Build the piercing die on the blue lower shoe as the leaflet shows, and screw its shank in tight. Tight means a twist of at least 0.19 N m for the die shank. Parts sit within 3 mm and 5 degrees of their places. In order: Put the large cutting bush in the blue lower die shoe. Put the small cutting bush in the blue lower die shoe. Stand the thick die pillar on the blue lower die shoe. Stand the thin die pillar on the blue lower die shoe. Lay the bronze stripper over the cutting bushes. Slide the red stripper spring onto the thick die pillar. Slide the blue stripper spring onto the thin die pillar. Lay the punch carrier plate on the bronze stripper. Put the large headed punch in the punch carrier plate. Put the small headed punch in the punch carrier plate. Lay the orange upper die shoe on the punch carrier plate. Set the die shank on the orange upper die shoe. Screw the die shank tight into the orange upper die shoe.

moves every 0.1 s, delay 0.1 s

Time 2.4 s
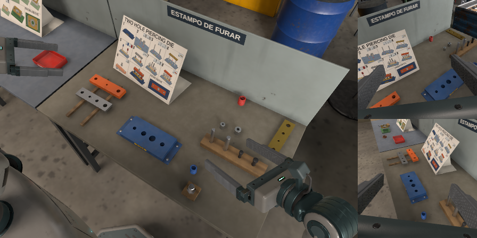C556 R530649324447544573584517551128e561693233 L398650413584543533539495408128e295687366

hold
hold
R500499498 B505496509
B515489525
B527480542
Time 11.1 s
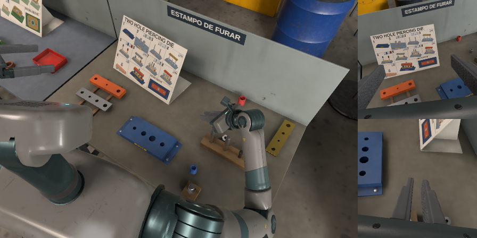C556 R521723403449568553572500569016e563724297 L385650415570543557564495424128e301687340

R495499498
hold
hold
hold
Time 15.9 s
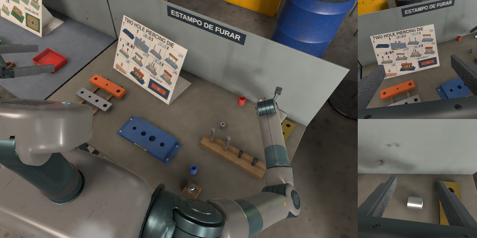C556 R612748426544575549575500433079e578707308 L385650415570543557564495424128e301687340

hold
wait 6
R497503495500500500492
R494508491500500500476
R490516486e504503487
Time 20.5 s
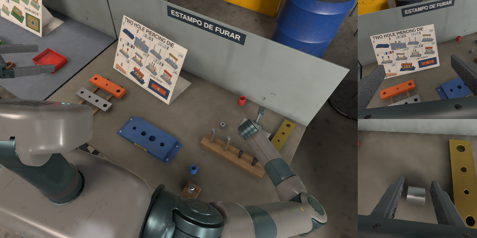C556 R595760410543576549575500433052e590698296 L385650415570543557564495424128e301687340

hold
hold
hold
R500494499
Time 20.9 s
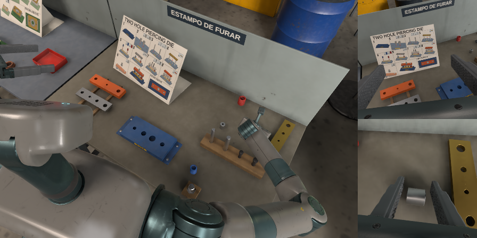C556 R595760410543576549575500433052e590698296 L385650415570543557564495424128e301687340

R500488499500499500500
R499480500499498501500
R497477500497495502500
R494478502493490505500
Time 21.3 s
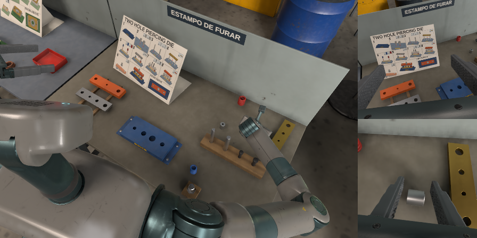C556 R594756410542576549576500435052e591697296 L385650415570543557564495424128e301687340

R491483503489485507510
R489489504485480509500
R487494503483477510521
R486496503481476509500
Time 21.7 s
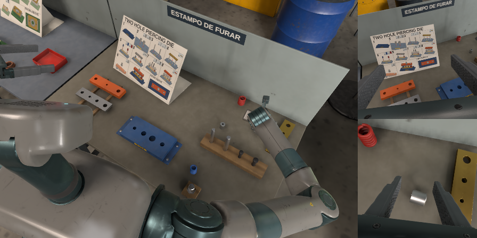C556 R591751411527586544587498450077e594690299 L385650415570543557564495424128e301687340

R486496502481475508515
R486495502480475507500
R487495501479475506500
R487495501479475504500
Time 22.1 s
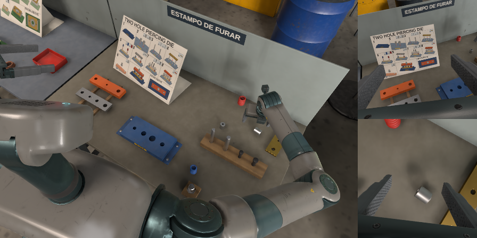C556 R586750412507596527598499479098e595683308 L385650415570543557564495424128e301687340

R489495500479475502500
R490494500479475499500
R491493500479475498503
R492493500479475496500
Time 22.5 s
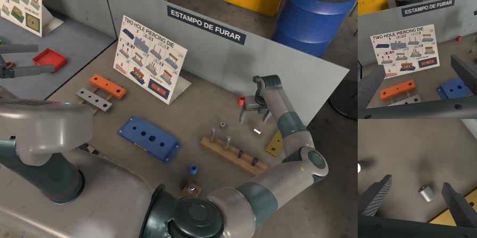C556 R582749413500600502599499510098e590677324 L385650415570543557564495424128e301687340

R493493500479475495500
R494493500480475493500
R495493501480475491500
R497494500481476489500
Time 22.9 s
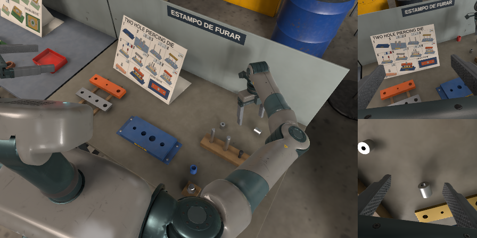C556 R580747414509597479592500540101e580672341 L385650416570543557564495424128e301687340

R500496500482476488500
R503501498484477488500
R505505497486479488500
R506507496490483490500
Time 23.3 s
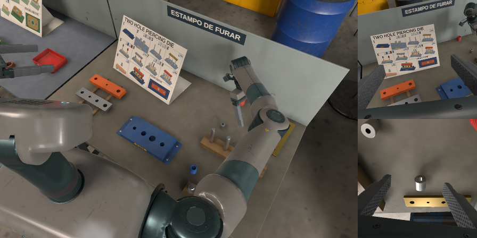C556 R580746414531588464576500565101e567669354 L385650416570543557564495424128e301687340

R506506497493488493500
R504504497
hold
hold
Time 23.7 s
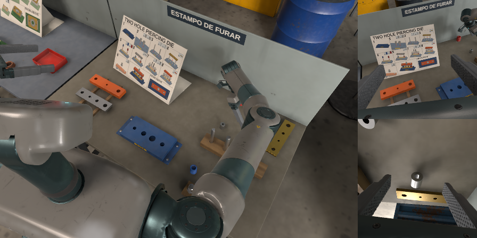C556 R581748413543582462566500575101e562670357 L385650415570543557564495424128e301687340

hold
R500499499500500500500
hold
R502502497500500500484
R504506495
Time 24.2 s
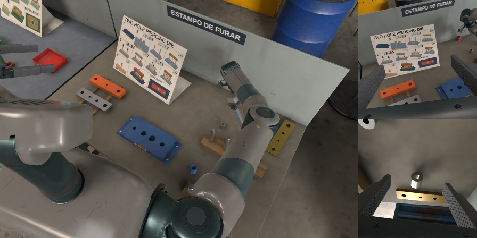C556 R581748413543582462566500575095e562671357 L385650415570543557564495424128e301687340

R508513491500500500473
R511520489
R512524487501500500494
R511524489
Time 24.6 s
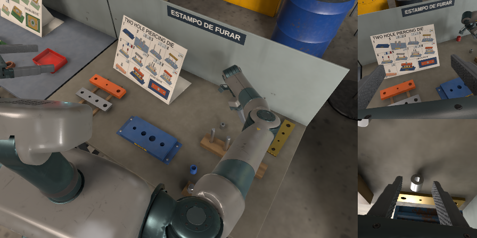C556 R584754411543582462566500575052e563673356 L385650415570543557564495424128e301687340

R509519491
R506514494
R504508496
hold
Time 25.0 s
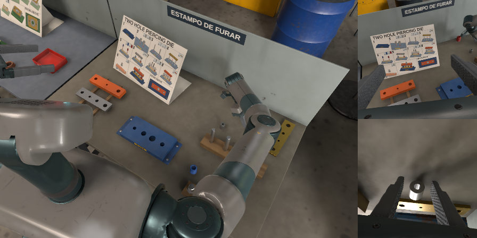C556 R587761408543582462566500575052e564676354 L385650415570543557564495424128e301687340

hold
hold
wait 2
R500499498500500500464
hold
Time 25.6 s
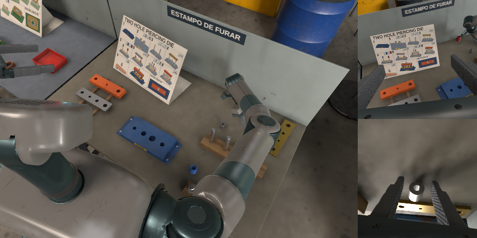C556 R587761408543582462566500575052e564677353 L385650415570543557564495424128e301687340

hold
hold
R501496499
R501492499
R498483499501500501500
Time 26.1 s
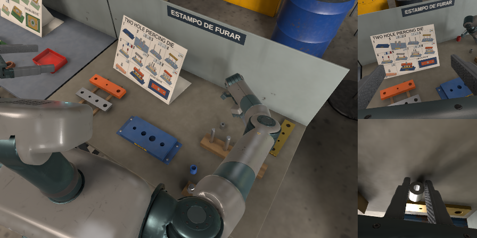C556 R587761408543582462566500575028e564677353 L385650415570543557564495424128e301687340

R493473498502499502500
R485462498503498505500
R475454496505498507500
R466449496507498510500e530470484
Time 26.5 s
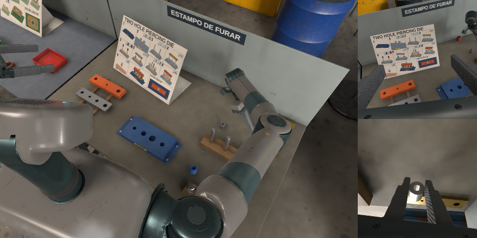C556 R584751408541585466565500576028e570673351 L385650416570543557564495424128e301687340

R460446496509497512500e531460485
R455448495510496514500e528453488
R450453493510496515500e524462486
R443464493511496517500e519478485
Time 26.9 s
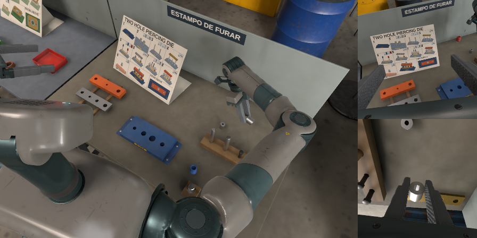C556 R570733407530593478561499579028e581660345 L385650415570543557564495424128e301687340

R437476493512495520500
R431487493513494522500
R427494492514494523500
R424497491514493524500e507525482
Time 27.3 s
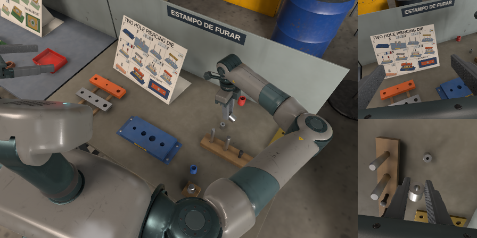C556 R547725405509599494556500583028e588655339 L385650415570543557564495424128e301687340

R422498491514493525500e504532482
R422497491514493525500e502533483
R422497491514494525500e500532484
R423497491513494525500e498532486
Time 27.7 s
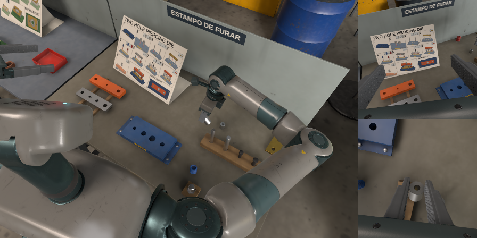C556 R520725402480597511549500587028e590665332 L385650415570543557564495424128e301687340

R423498491513493526500
R424501491512493526500
R426507490512493525500
R430515490510494524500
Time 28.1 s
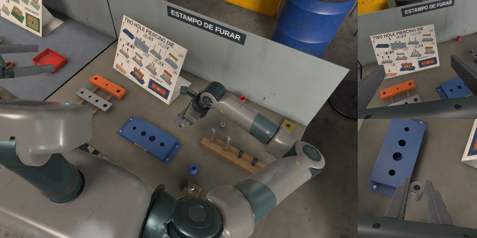C556 R493725400452585522542500591028e588676328 L385650415570543557564495424128e301687340

R434522490510494524500
R443526491508495522500
R455528493507496518500
R470525495506497513500
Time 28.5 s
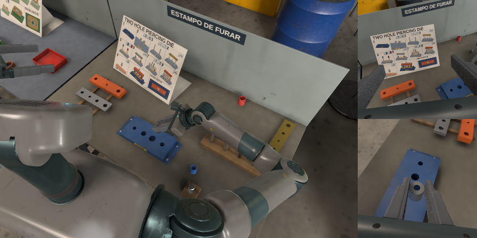C556 R471733397429566526535501594028e582694322 L385650415570543557564495424128e301687340

R483520497504498509500
R492513498
hold
hold
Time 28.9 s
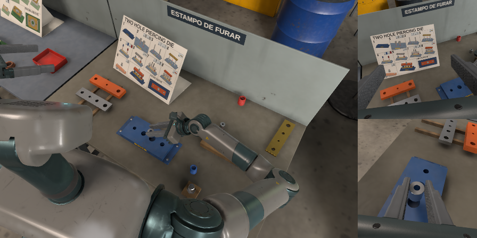C556 R465740396422557526533500595028e577703318 L385650415570543557564495424128e301687340

hold
R501499498
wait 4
R501499498
hold
hold
R501503499
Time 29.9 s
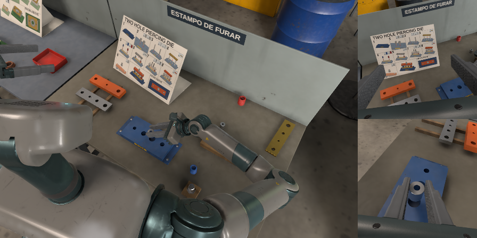C556 R465740396423557527533500595028e577703317 L385650415570543557564495424128e301687340

R501507499
R501512499
R501515498
R500515498501500500500e497504497
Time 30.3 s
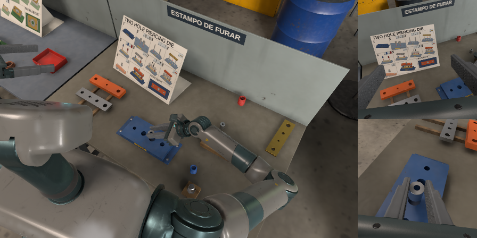C556 R465744396422557526532501595028e576704317 L385650415570543557564495424128e301687340

R501514499e498503498
R501510499
R501507499
R500503498
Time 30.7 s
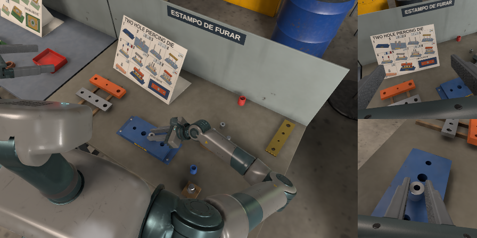C556 R465749396422557527532500595028e576705316 L385650415570543557564495424128e301687340

hold
hold
R501499499
hold
R501500499
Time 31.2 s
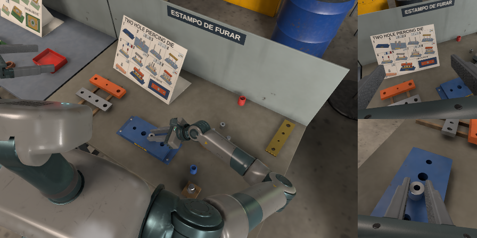C556 R465749396423557527532500595028e575706315 L385650415570543557564495424128e301687340

R500501499
R500504499
R500507499
R501509499500501501500
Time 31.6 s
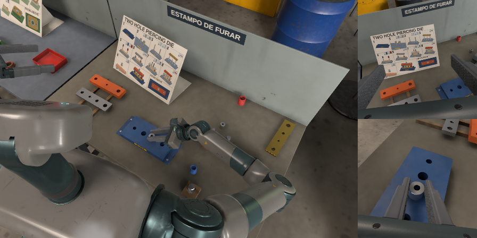C556 R465750396423557527532500595028e575706315 L385650415570543557564495424128e301687340

R500507498
R500504499500500501514
R500501499
hold
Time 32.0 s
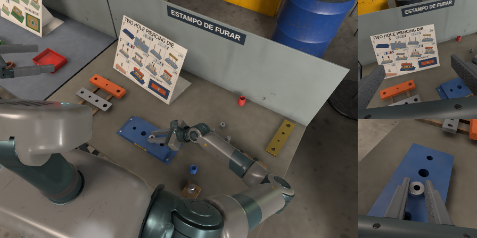C556 R465753396422557527533500594034e574707314 L385650415570543557564495424128e301687340

hold
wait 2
R505495497 L508504502500501500500
R510489495 L516510506500503501500
R520479493 L531519514500506501500
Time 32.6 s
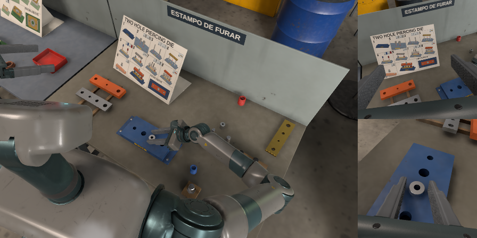C556 R465753395422557527533500595042e574707314 L385650416570543556564495424128e301687340

R527470491500501500500 L542528519500508502500
R533458492500503500500 L553535523500510502500
R535450494500506500500 L557538523500510502492
R534446497500508500500 L557536516500510501500
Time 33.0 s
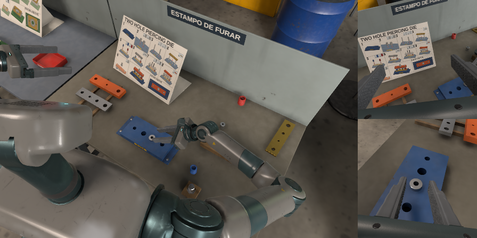C556 R474744393423557528534500594042e582701310 L399660422574545550557496418128e300683345

R532446499500510500500 L554532509500509501500
R531450500500511500518 L552529501500508501491
R534455501500513500500e522473483 L552527497500507501500
R539461502500514500531 L554527493500507501492
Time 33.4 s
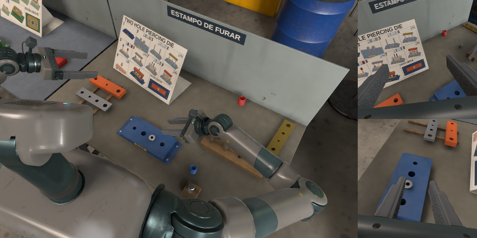C556 R485725393427557537545500589059e591692305 L418672428579547540547496412111e301675357

R550471503500518500500 L560529490500508501500
R564480505501523500510 L566532488500510501497
R575490505501528500500 L569534486500510502500
R581495505501530501500 L570535484501511502500
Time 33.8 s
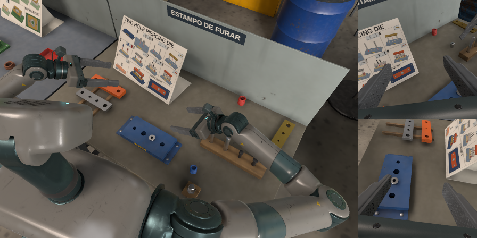C556 R502714395437558552563500577099e599683294 L438683425581548533539497408100e314685370

R583498505500531500500e512485453 L569536481501511502500
R583498505500531500500 L567538480500511502500
R581499504500530500500 L566539482500511502500
R576499503500528500500 L566539485500511502500
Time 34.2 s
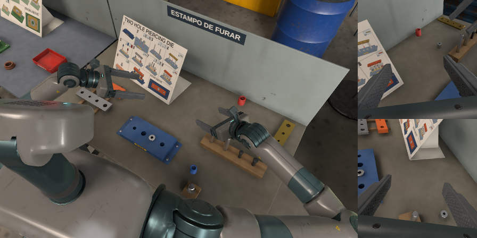C556 R531713397460557571587500549099e604678277 L463696420584550522526498404100e336702379

R562499502500523499500 L566539489501511502500
R545499501500517499500 L566539493501511502500
R525499501501510499500 L566540497501510502500
R511500500 L565539499500510502500
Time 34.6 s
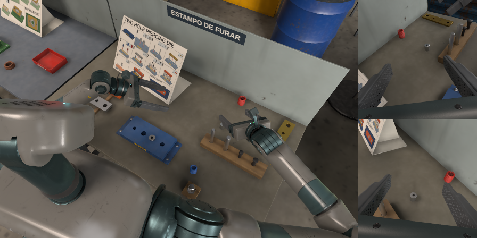C556 R555713398482557580598500522099e604676268 L487711416585552510513499401100e357712383

R502499500500502500500 L565539499500510501500
L565539500500511501500
L565539500501511502500
L564539501501510502500
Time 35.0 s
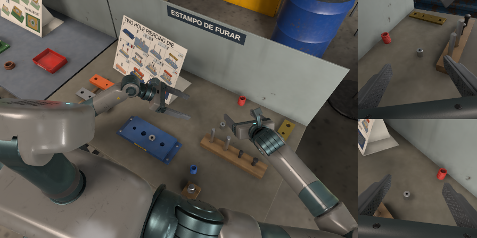C556 R558713398486557581598500517099e604676267 L511725415584553499499499400100e379715387

L559538500501509502500
L552537500501508501500
L538530500501506501500
L524523500
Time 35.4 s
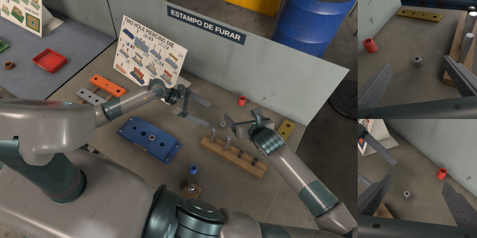C556 R558713398486558581598500517099e604676267 L534739415582556488486499401100e401714389

L511512501501501500500
hold
L499500500
hold
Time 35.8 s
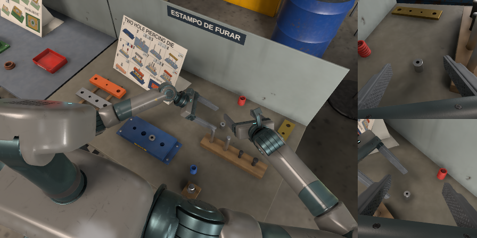C556 R558713398486557581598500518099e604676267 L541746415582556486483500402100e409714388

hold
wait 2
R497499499 L498498499
R496499500
L498498499
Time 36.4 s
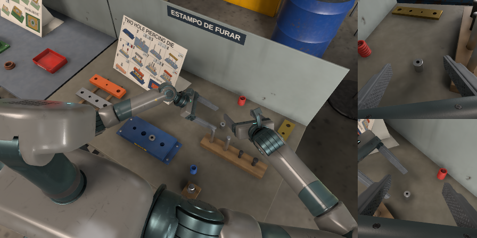C556 R558713398486557581598500518099e604676267 L540746415582556486483500401100e409714388

hold
hold
L503502499500500500483
L508505498500500500460
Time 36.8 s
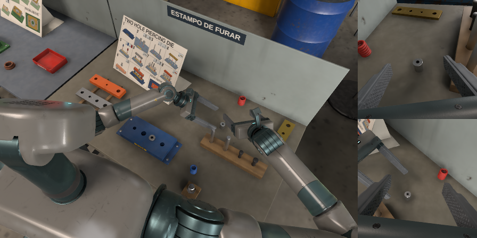C556 R557713398486557581598500518099e604677267 L540746415582556486483500401099e408714388

R499499499 L516511497499500500467
L520515496499500500486
L520517496
L516516496
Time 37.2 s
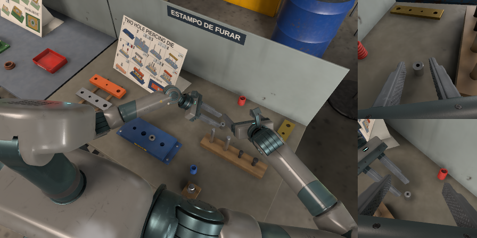C556 R557713398486557581598500518099e604677267 L546750414582556485483499402046e414714387

L511512497
L506508498
L503503499
hold
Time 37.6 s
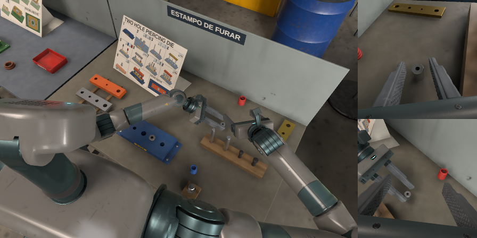C556 R557713398486557581598500518099e604677267 L551754413582556485483499402046e419714385

hold
hold
L499499499500500500464
hold
hold
